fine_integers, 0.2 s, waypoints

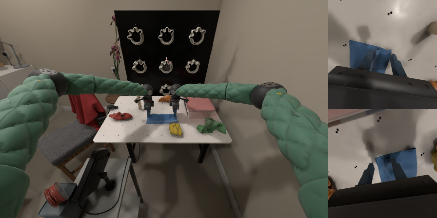R 915 -57 30, 0 0 -100, -100 -5 0, 46. L 902 152 30, 0 0 -100, 100 5 0, 46. Base. Head 2 36. Camera 155 4 636, 80 3 -60, 4 -100 0
91546,-5734,2976,22711,-21656,-8,4635,90172,15174,3016,-21647,-22747,9,4552,0,0,0,353,6297

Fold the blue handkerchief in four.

91683,-5787,3815,22706,-21666,13,4635,90302,15198,3844,-21649,-22763,5,4552,-5,-4,1,339,6281
